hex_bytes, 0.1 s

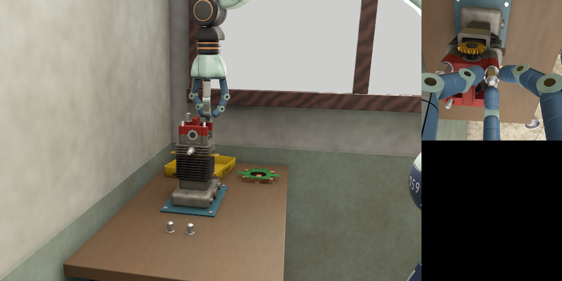R -4 176 985, 1 100 0, 81 0 -59, 19, tips 0 -18 146, 15 9 146, -15 9 146. Base. Camera 411, 0 25 97, 100 -1 0

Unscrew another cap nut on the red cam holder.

8008007E27FD7FEA2BDC2800800800800800800800800800800800800
